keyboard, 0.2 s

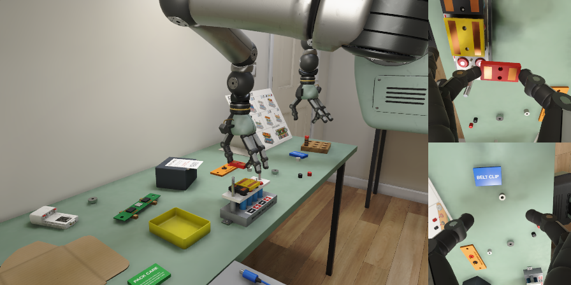R 382 250 1243, 1 100 1, 68 0 -73, 66, tips 0 -43 141, 23 103 129, 0 41 143, -23 103 129. L 74 299 851, 0 100 0, -76 0 65, 47, tips 0 34 145, 23 -81 144, 0 -31 146, -23 -77 145. Base. Camera 428, 0 27 96, 100 1 0

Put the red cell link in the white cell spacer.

L> d30 f12 s13 q2 x15 index 0 2 1
